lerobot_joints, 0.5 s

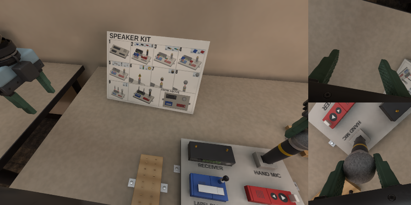R joints 123 72 -78 127 -80 102 -92, 395 -330 186, 0 0 -100, 54 84 0, 47. L joints 133 73 -85 120 102 -103 -42, 415 360 212, 0 0 -100, 100 0 0, 69. Torso joints 363. Base. Camera 207 10 481, 66 9 -75, 13 -99 0
{"right_j1.pos": 123.3, "right_j2.pos": 72.1, "right_j3.pos": -77.6, "right_j4.pos": 126.5, "right_j5.pos": -79.9, "right_j6.pos": 101.9, "right_j7.pos": -92.1, "right_grip.pos": 43, "left_j1.pos": 133.4, "left_j2.pos": 73.0, "left_j3.pos": -85.3, "left_j4.pos": 119.6, "left_j5.pos": 102.0, "left_j6.pos": -103.1, "left_j7.pos": -41.7, "left_grip.pos": 63, "t1.pos": 362.9, "forward.pos": 0.0, "left.pos": 0.0, "turn_left.pos": 0.0}

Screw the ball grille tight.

{"right_j1.pos": 125.0, "right_j2.pos": 72.2, "right_j3.pos": -79.5, "right_j4.pos": 126.3, "right_j5.pos": -79.7, "right_j6.pos": 101.6, "right_j7.pos": -28.5, "right_grip.pos": 35, "left_j1.pos": 133.4, "left_j2.pos": 73.0, "left_j3.pos": -85.3, "left_j4.pos": 119.6, "left_j5.pos": 102.0, "left_j6.pos": -103.1, "left_j7.pos": -41.6, "left_grip.pos": 63, "t1.pos": 362.8, "forward.pos": 0.0, "left.pos": 0.0, "turn_left.pos": 0.0}
